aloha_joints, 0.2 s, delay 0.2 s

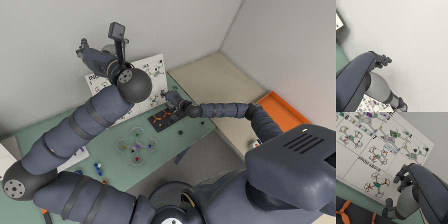R joints 61 33 -83 108 4 -60 80, 600 -28 95, 43 18 -88, 87 19 46, 24, tips 17 20 107, 17 74 108, 6 43 74, -10 40 66, -22 39 60. L joints 100 52 -56 122 41 -102 153, 560 241 535, 90 -38 -20, -35 -92 18, 96, tips 15 12 123, 21 -106 124, 4 -106 125, -13 -107 122, -28 -104 102. Torso joints 717. Base. Camera 117 285 845, 45 -34 -83, -39 -91 16
[1.737, 0.901, -0.980, 2.126, 0.720, -1.786, 2.666, 1.00, 0.015, 0.012, 0.123, 0.021, -0.106, 0.124, 0.004, -0.106, 0.125, -0.013, -0.107, 0.122, -0.028, -0.104, 0.102, 1.073, 0.577, -1.444, 1.882, 0.064, -1.049, 1.398, 0.25, 0.017, 0.020, 0.107, 0.017, 0.074, 0.108, 0.006, 0.043, 0.074, -0.010, 0.040, 0.066, -0.022, 0.039, 0.060, 0.717, 0.000, 0.000, 0.000]

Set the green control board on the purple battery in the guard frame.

[1.734, 0.903, -0.981, 2.127, 0.718, -1.783, 2.667, 1.00, 0.015, 0.012, 0.123, 0.021, -0.106, 0.124, 0.004, -0.106, 0.125, -0.013, -0.107, 0.122, -0.028, -0.104, 0.102, 1.160, 0.672, -1.429, 1.714, 0.341, -0.929, 1.271, 0.25, 0.017, 0.020, 0.107, 0.017, 0.074, 0.107, 0.006, 0.043, 0.074, -0.010, 0.040, 0.065, -0.021, 0.039, 0.059, 0.718, 0.000, 0.000, 0.000]
